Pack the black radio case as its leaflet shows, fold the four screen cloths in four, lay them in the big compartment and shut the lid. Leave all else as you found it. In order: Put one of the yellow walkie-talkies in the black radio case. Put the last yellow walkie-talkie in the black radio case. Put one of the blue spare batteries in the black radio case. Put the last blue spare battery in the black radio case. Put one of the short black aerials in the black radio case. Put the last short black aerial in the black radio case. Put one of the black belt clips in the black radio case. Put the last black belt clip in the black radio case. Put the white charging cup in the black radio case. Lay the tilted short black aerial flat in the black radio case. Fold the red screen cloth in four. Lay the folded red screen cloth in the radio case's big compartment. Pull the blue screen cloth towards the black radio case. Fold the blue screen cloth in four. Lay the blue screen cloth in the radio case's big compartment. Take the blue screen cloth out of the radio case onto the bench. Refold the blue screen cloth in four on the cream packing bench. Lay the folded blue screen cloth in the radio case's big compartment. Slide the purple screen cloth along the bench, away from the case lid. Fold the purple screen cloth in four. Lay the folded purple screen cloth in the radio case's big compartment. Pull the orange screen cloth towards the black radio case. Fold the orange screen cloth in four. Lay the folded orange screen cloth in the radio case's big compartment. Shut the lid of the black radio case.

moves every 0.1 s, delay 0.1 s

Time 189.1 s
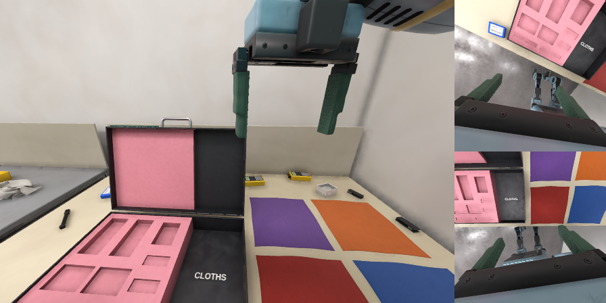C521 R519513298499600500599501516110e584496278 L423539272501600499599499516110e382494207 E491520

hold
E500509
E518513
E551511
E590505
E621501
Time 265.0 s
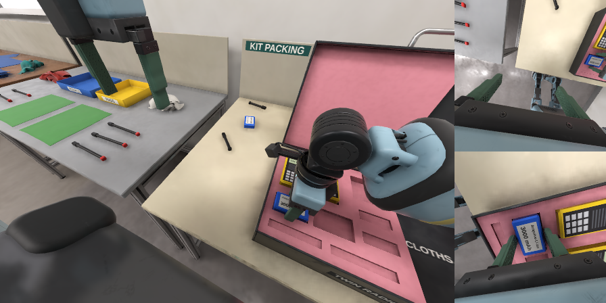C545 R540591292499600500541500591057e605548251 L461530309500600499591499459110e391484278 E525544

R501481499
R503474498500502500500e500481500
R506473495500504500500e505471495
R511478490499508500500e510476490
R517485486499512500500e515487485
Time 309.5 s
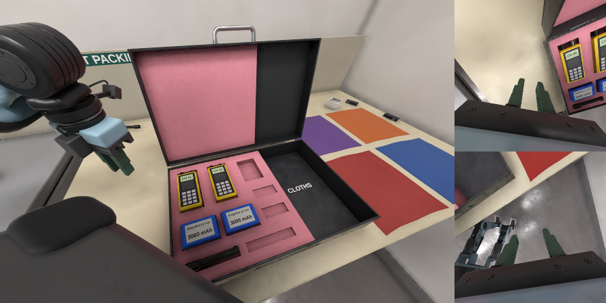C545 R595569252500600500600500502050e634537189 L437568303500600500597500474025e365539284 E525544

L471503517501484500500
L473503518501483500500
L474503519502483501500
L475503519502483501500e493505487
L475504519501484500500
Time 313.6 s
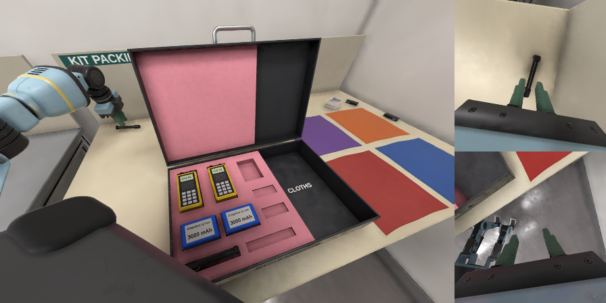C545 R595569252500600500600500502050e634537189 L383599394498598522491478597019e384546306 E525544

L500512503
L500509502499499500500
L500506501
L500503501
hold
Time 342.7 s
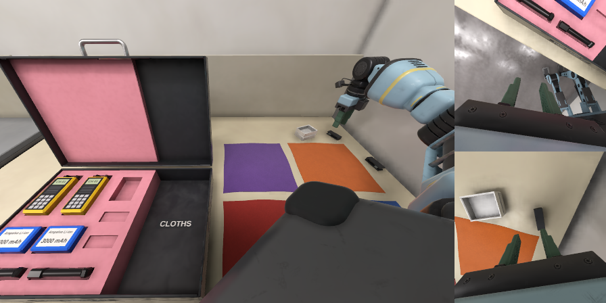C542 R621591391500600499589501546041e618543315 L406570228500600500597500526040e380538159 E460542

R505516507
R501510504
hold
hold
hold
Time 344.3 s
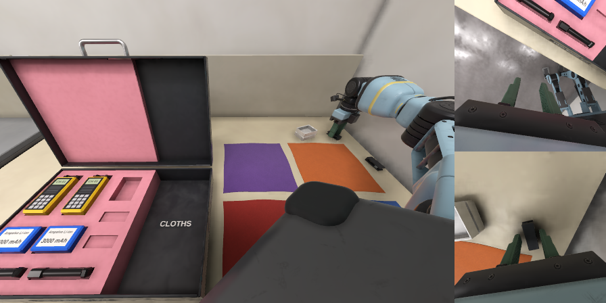C542 R624605394500600500589500545037e615545317 L406570228500600500597500526040e380538159 E460542

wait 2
R500501500
R500502500
R500503500
R500503500
R500503500
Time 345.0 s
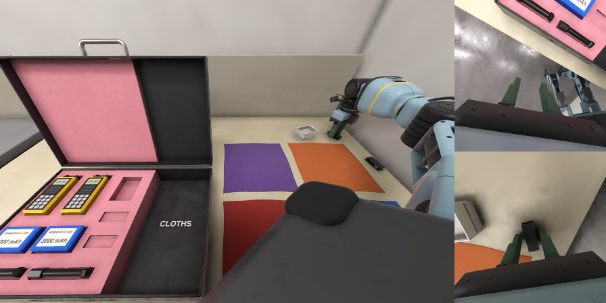C542 R624607394500600500589500545037e615546317 L406570228500600500597500526040e380538159 E460542

R500504500
R500504500
R500500500
hold
hold
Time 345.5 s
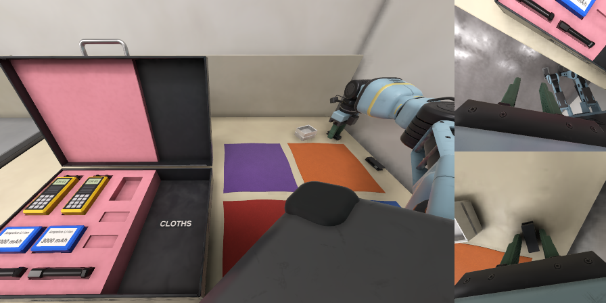C542 R624607394500600500589500545037e615546317 L406570228500600500597500526040e380538159 E460542

hold
hold
hold
R500499500
R500497500
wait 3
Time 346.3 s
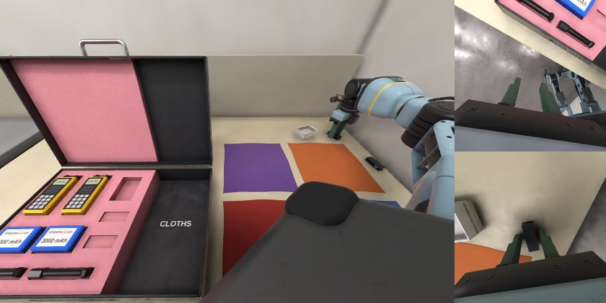C542 R624606394500600500589500545037e615546317 L406570228500600500597500526040e380538159 E460542

R500500500500500500463
hold
hold
hold
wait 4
R498491499
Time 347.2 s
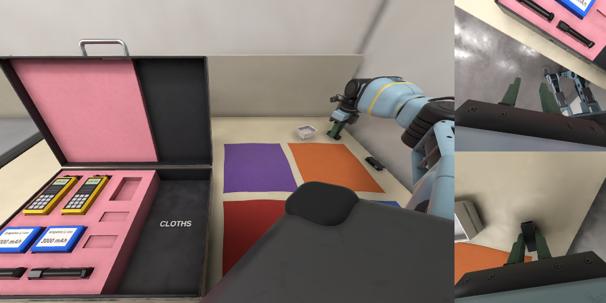C542 R624606394500600500589500545021e615546317 L406570228500600500597500526040e380538159 E460542

R495480497
R491473493500499500500
R485471490500498500500
R475476484500496500500
R467483479500494500500
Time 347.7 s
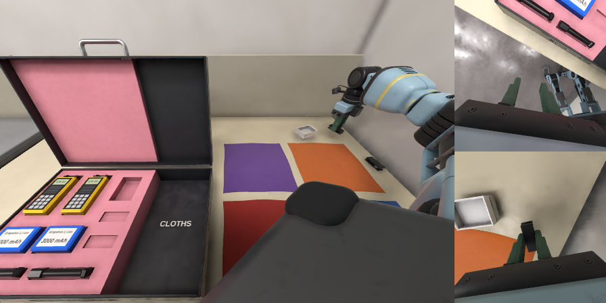C542 R617594389500600501588499548021e621543312 L406570228500600500597500526040e380538159 E460542

R463487476500493501500
R461488476499493501500
R461489476499493501500
R461489476499493501500
R461489475499493501500e503502497
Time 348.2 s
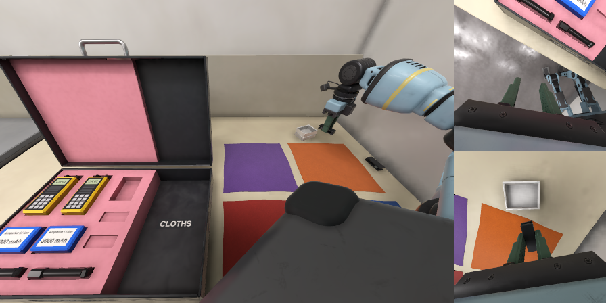C542 R597587376500600501581499559021e626540305 L406570228500600500597500526040e380538159 E460542

R461489475499493500500
R461488476500493500500
R461489476499493501500
R461489475499493501500
R462491475499492500500
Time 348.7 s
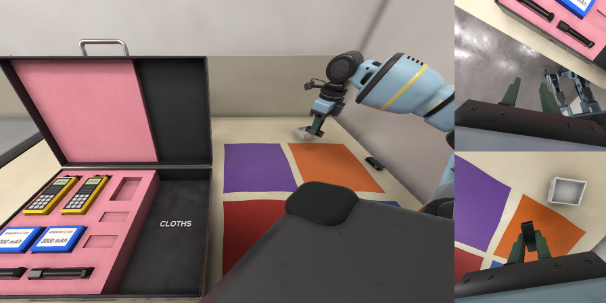C542 R576580363500600501572499569021e626541305 L406570228500600500597500526040e380538159 E460542

R462494474500492500500
R461497473499493501500
R462498472499494501500
R462499472499493501500
R462499473500493501500
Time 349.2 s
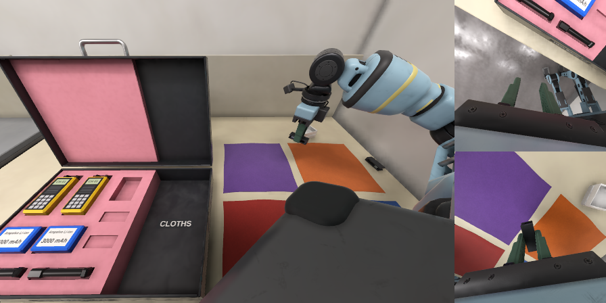C542 R556578348500600500562500578021e621541311 L406570228500600500597500526040e380538159 E460542

R462498472500493500500
R462498472499493500500
R463499472499493501500
R463499473499493501500e474501523
R462498473500493500500e468499525
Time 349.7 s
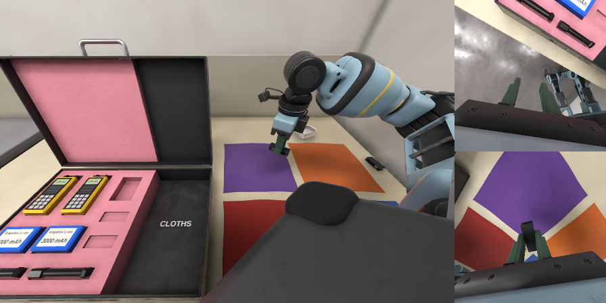C542 R535578333500600500551500586021e609543323 L406570228500600500597500526040e380538159 E460542

R462498472500493500500e466498524
R462499472499493501500e462499522
R461499474499493501500
R461500475499493501500
R459501478500493500500
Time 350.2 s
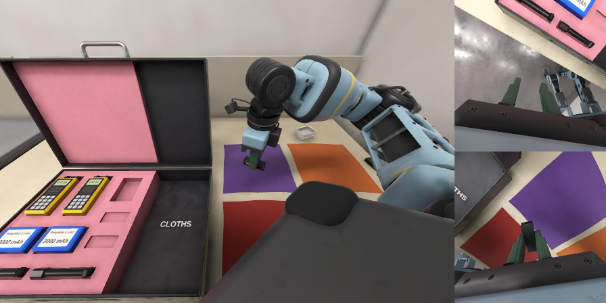C542 R514578318500600500540500592021e587544335 L406571228500600500597500526040e380538159 E460542

R458502480500492500500
R457502481500492501500e449500511
R458502480500492501500e451494507
R458501480500492501500e452488503
R457501481499492501500e454488500
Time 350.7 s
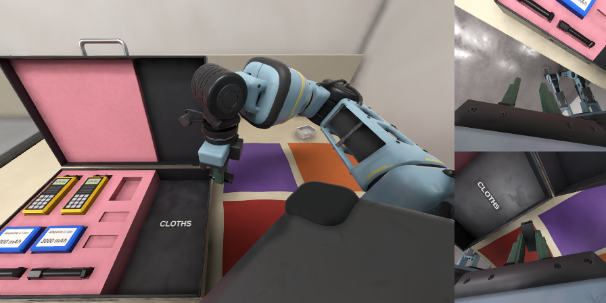C542 R492578307500600501526499597021e559541340 L406570228500600500597500526040e380538159 E460542

R457502481499492500500
R458503481500492500500
R458502481500492501500
R458502482500492501500
R457503485500493501500
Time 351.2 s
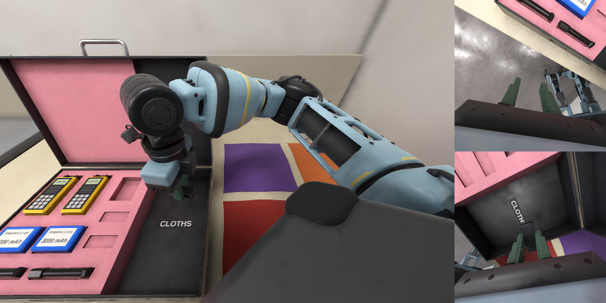C542 R469579297500600500511500599021e534540336 L406570228500600500597500526040e380538159 E460542

R456504488500494500500
R455505492500496500500e462497483
R454505495500496501500
R454505496500496501500
R456507496500497501500
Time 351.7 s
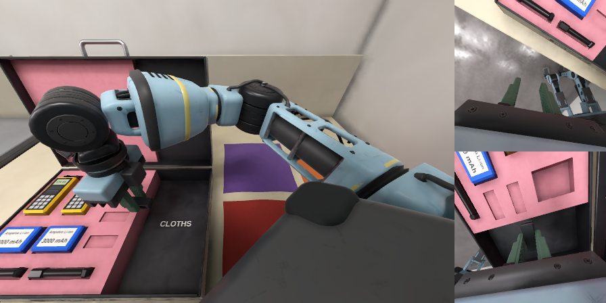C542 R444581293501600500502500600021e512540326 L406570228500600500597500526040e380538159 E460542

R462510497501497501500
R471514498
R483515498
R492515499
R497510500
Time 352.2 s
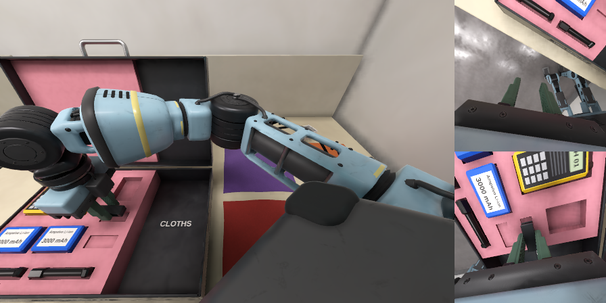C542 R431588291500600500499500600021e502543319 L406570228500600500597500526040e380538159 E460542

hold
hold
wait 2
R501501500499499500500
R501502500
R501503499
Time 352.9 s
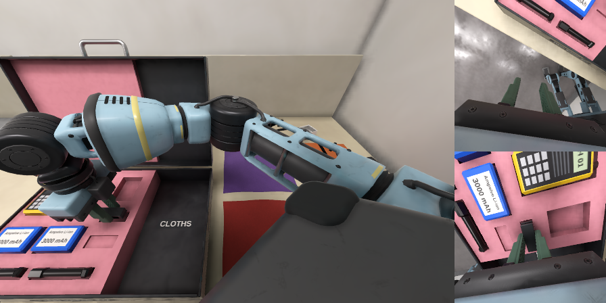C542 R431590291500600500498500600021e503544319 L406570228500600500597500526040e380538159 E460542

R500504499
R500505499
R500505500
R500505500
R500504500
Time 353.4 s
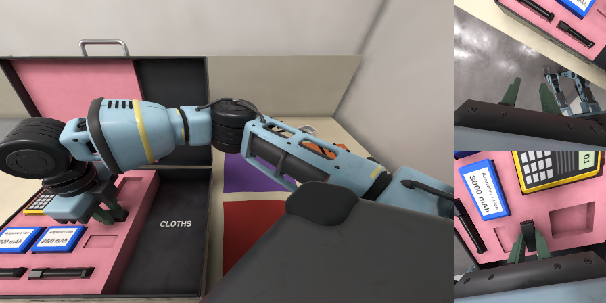C542 R431592291500600500498500600021e503545319 L406570228500600500597500526040e380538159 E460542

R500504500
R500500500
hold
hold
hold
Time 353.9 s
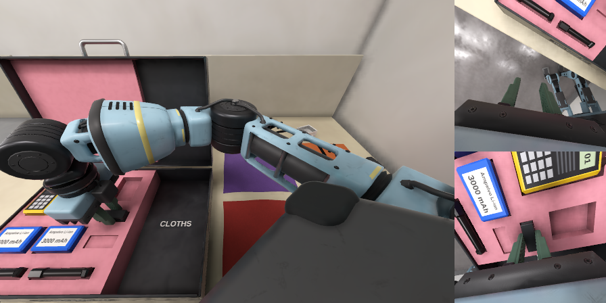C542 R431592291500600500498500600021e503545319 L406570228500600500597500526040e380538159 E460542

hold
hold
R500500500500500500510
R500500500500500500508
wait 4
R501491500
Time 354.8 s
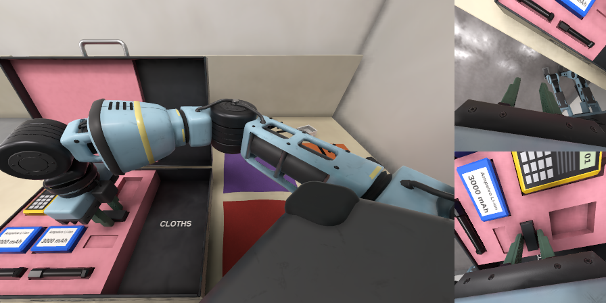C542 R431592291500600500498500600029e503545319 L406570228500600500597500526040e380538159 E460542

R503481500500501499500
R509476501500504500500
R516478502500508500500
R524484504500513500500
R530490505500516499503
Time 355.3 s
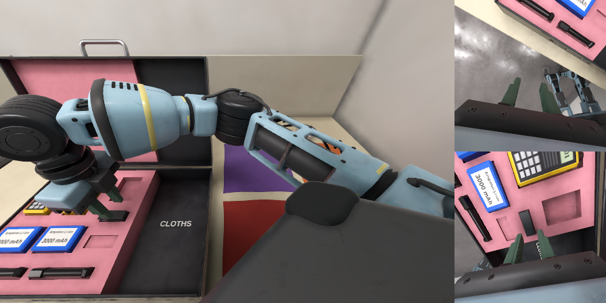C542 R437582292500600500510500599029e507541323 L406570228500600500597500526040e380538159 E460542

R533493505500518499500e527495518
R534493505500518500500
R534493505500518500500
R533494505499519499500
R533494505499519499500
